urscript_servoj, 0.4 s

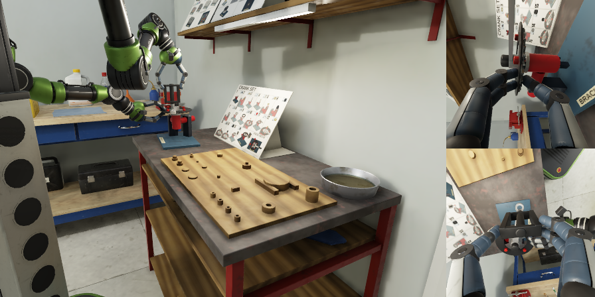R joints -17 16 109 -38 -106 -124, 546 -143 1131, 0 2 -100, -57 82 2, 60, tips 0 -39 145, 12 38 146, -12 39 147. L joints -20 3 81 18 -41 -25, 624 -44 1005, 80 -59 -9, -7 5 -100, 4, tips 0 10 145, 12 -11 146, -12 -11 146. Torso joints 802. Base. Camera -504 -705 1223, 91 29 -30, 31 -95 1
servoj([-0.3016, 0.2759, 1.8984, -0.6713, -1.8514, -2.1683]) # right
rq_move(133) # right
set_thumb([0.000, -0.039, 0.145]) # right
set_index([0.012, 0.038, 0.146]) # right
set_middle([-0.012, 0.039, 0.147]) # right
servoj([-0.3544, 0.0473, 1.4100, 0.3064, -0.7121, -0.4410]) # left
rq_move(248) # left
set_thumb([0.000, 0.010, 0.145]) # left
set_index([0.012, -0.011, 0.146]) # left
set_middle([-0.012, -0.011, 0.146]) # left
set_torso([0.802])
set_base([0.000, 0.000, 0.0000])

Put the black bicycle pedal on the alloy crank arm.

servoj([-0.2938, 0.2403, 1.9286, -0.6643, -1.8326, -2.1611]) # right
rq_move(163) # right
set_thumb([0.000, -0.023, 0.142]) # right
set_index([0.012, 0.025, 0.145]) # right
set_middle([-0.012, 0.025, 0.145]) # right
servoj([-0.3542, 0.0467, 1.4112, 0.3064, -0.7130, -0.4407]) # left
rq_move(255) # left
set_thumb([0.000, -0.001, 0.140]) # left
set_index([0.012, -0.004, 0.143]) # left
set_middle([-0.012, -0.003, 0.142]) # left
set_base([0.000, 0.000, -0.0002])
